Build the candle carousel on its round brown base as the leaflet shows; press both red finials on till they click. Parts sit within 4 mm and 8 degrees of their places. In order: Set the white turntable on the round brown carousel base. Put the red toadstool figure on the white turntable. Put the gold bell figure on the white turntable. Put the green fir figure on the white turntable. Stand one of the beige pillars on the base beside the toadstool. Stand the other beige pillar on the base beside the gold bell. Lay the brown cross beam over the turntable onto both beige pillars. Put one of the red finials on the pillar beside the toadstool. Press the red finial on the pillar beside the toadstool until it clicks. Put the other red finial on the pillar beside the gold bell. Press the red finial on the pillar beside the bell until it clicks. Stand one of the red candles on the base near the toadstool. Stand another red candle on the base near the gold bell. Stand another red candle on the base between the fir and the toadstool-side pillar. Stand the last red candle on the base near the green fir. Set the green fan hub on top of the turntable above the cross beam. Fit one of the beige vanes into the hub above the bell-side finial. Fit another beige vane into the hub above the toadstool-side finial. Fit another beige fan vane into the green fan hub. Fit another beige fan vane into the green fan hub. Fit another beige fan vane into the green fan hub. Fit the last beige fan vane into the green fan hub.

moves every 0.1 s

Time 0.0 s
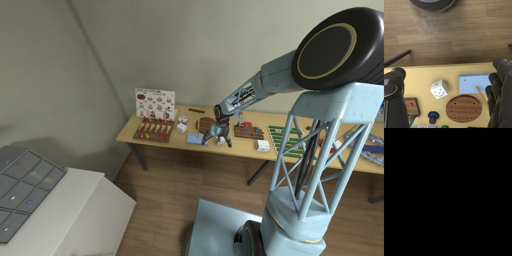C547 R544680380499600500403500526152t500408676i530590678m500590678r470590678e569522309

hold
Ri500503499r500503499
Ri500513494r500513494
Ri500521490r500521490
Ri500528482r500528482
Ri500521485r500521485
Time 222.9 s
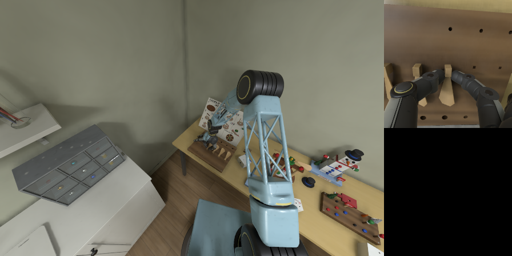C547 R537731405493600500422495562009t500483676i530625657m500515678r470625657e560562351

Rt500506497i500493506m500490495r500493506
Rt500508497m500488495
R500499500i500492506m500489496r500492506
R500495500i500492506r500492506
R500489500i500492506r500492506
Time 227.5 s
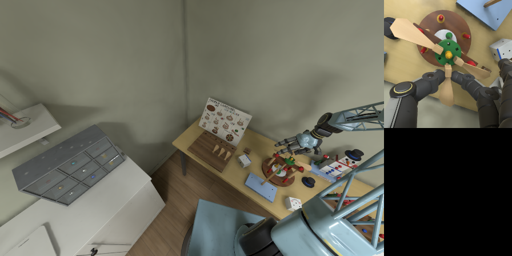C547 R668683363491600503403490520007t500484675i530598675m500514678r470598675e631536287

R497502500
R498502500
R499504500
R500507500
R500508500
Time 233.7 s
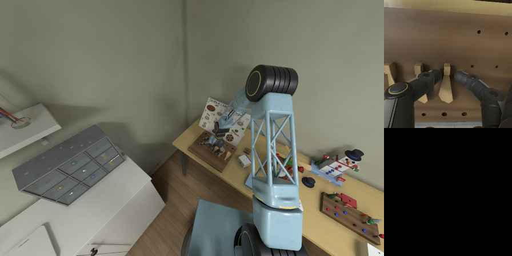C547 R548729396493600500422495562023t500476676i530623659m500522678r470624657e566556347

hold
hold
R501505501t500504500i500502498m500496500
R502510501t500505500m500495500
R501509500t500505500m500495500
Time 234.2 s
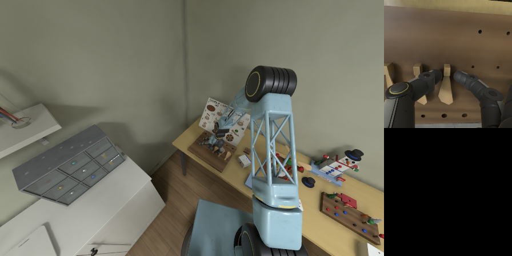C547 R548730397493600500422495562021t500477676i530622659m500521678r470624657e566557348

Rt500505500m500495500
R500500500t500505500m500495500
Rt500505500m500495500
Rt500501500m500495500
Rt500502499m500496498r500500501
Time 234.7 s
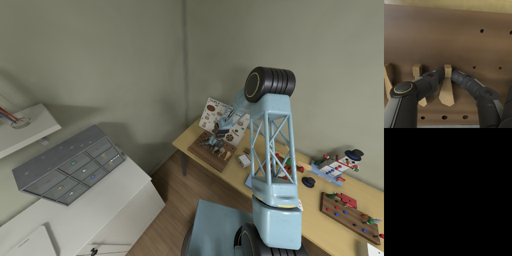C547 R548731397493600500422495562009t500482676i530622660m500515679r470624657e566558348

Rt500505498i500500499m500492496r500496504
R500499500t500508496i500495504m500488494r500493506
R500495500t500508497i500492506m500489495r500493506
R500490500t500508497i500493505m500489496r500492506
R500486500i500495503r500492506
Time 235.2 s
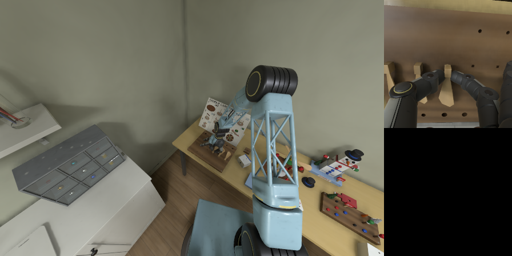C547 R548729397493600500422495562007t500483676i530610669m500513678r470617663e566556347

R500484500i500499501r500492506
R500489500r500492505
Ri500503498r500492505
Rr500492505
Rr500492505
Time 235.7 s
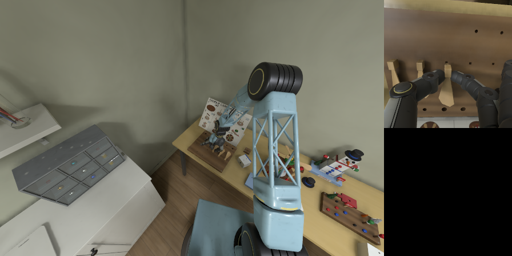C547 R548725397493600500422495562007t500483675i530606671m500514678r470604672e566553345

R501498499
R502492499500501500500
R504484499
R513472495500504500500
R525464490500510500500
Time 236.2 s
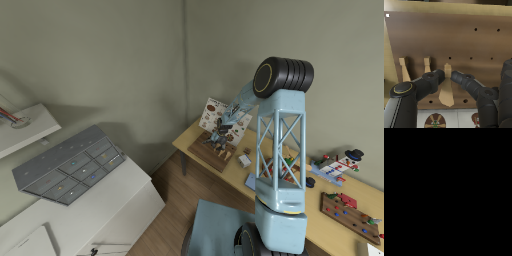C547 R551719395493600500423495564007t500483675i530606672m500514678r470600675e568548340

R538462484500519500500
R547467479500527500500
R549473479500533500500
R547477479500536500500
R546480479500537499500
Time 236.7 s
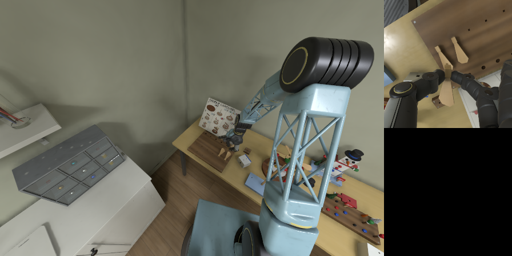C547 R576701385495600505470494595007t500483675i530606672m500514678r470600675e575533324

R546481480500537499500
R547482480500537499500
R548482480500537499500
R547483479500536499500
R546483479500536499500
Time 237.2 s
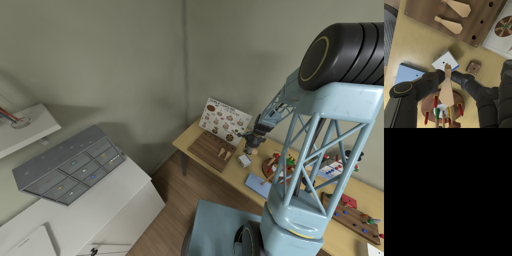C547 R601692374500600508537493593007t500483675i530606672m500514678r470600675e575526313

R547483479500537499500
R547483480499537498500
R548483480499536498500
R547484481499536498500
R548485480499537498500
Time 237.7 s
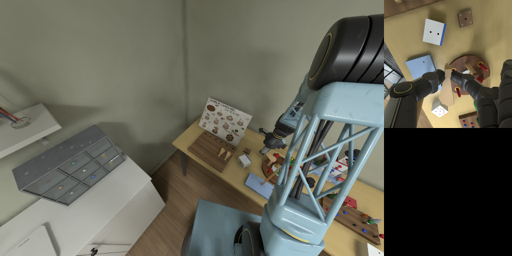C547 R626683364506600505587492549007t500483675i530606672m500514678r470600675e574522308

R548486480499537499500
R549487479499536499500e499504508
R552488478499535498500
R553491478499529498500
R553495478499522499500
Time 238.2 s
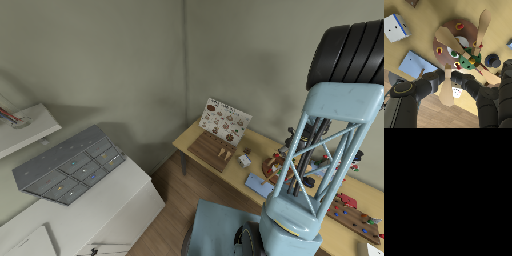C547 R653677352509600500599491490007t500483675i530606672m500514678r470600675e576524311

R544505482499514500500
R530512488500507499500
R514515494500502499500
R505513497
R501508499
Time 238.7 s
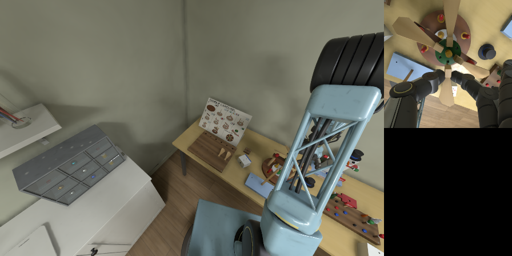C547 R664682348508600498598491480007t500483675i530606672m500514678r470600675e585530316

hold
hold
R499500500
R500501500
R501502501
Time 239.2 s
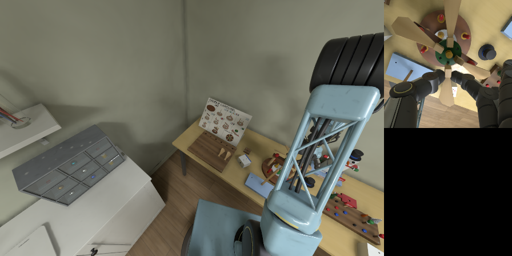C547 R664683348509600498598491481007t500483675i530606672m500514678r470600675e585530317

R502503501499500501500
R503503501
R502503501
R501504500
R500506500
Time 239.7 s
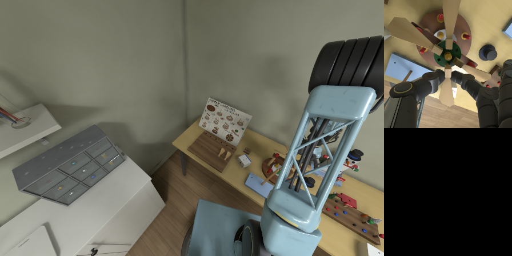C547 R665685348508600497598492481007t500483675i530606672m500514678r470600675e587532318

R500508500
R500508500
R499507500
R499506500500501500500
R499504500
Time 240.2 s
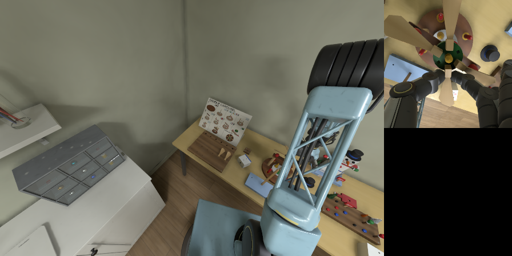C547 R664689348508600497598492480007t500483675i530606672m500514678r470600675e588533320

R500502500
hold
hold
Rt500506498i500502499m500492497
Rt500502499i500501500m500497499
Rt500499500m500501500
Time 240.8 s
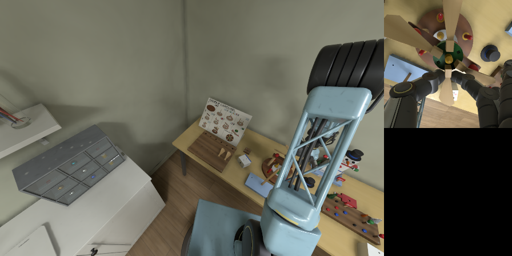C547 R664689348508600497598492480008t500483676i530607671m500514678r470600675e588534320

hold
Rt500499500m500501500
Rt500499500
Rt500497500m500502500
hold
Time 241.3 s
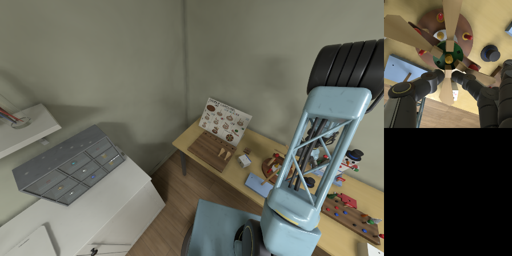C547 R664689348508600497598492480013t500481676i530605672m500516678r470600675e588534320

R500499500
Rt500499500i500509494m500502500r500512493
Ri500507495r500515491
R500495500i500513490r500514491
R500490500i500508493r500509493
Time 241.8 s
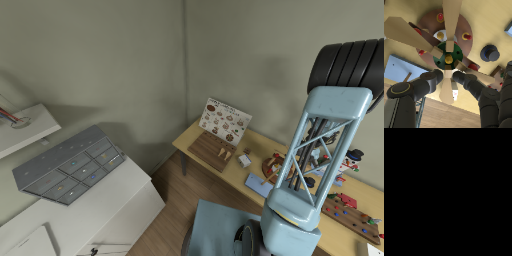C547 R664688348508600497598492480016t500479676i530610669m500518678r470613667e588533320

R500486499i500508493r500506495
R500485499i500507495r500506495
R500490500
R500496500i500513489r500506495
Ri500510491
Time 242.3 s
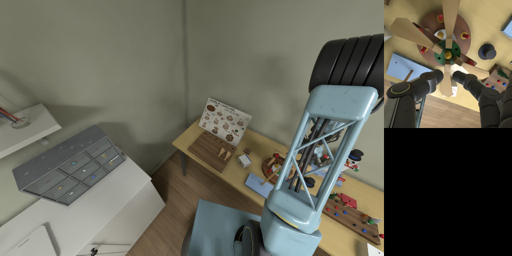C547 R664682348508600497598492480016t500479676i530620662m500519678r470616665e586531317

Rr500505496
R500499500t500498500m500502500r500505496
R498493501t500496500i500503497m500504500r500505496
R495488502500499500500i500503497r500505496
R484488506500496500500r500505496
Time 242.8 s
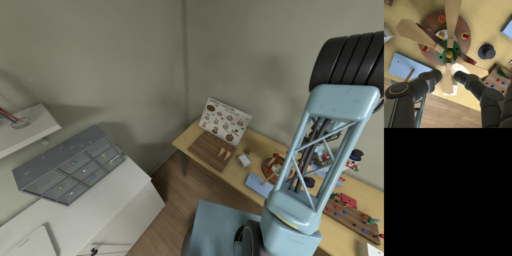C547 R663679349508600497598492481023t500476676i530620661m500522678r470621660e584529316

R471492511500492500500i500503497
R458501516500484500500i500503497
R449509519501474501500
R449514519501468501500i500503497
R454516517501465501500i500503497
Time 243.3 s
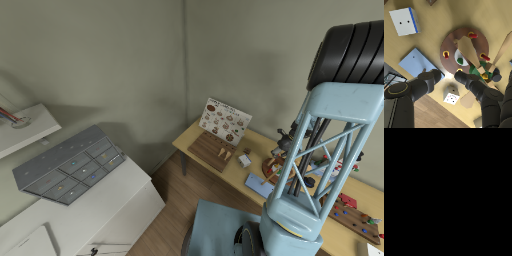C547 R640682357508600502597492522024t500475676i530618663m500523678r470625657e576525311

R457517516500463501500i500506494
R458518515500463501500
R458518516501463502500
R457519516501463502500
R458519516501463502500
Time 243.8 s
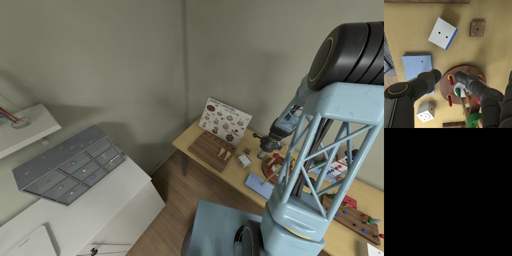C547 R619691365504600506567493574024t500475676i530619662m500523678r470625657e578525311

R458519516500463501500
R459519516500463501500
R458519516500464502500
R458519516500464502500
R459518517500463502500
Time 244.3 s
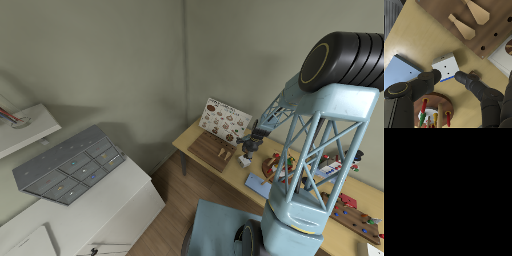C547 R595702374498600506498494600024t500475676i530619662m500523678r470625657e581530318

R458519517500463502500
R458519517500464501500
R457519516500464501500
R456520517500464501500e493519524
R454525518500468501500
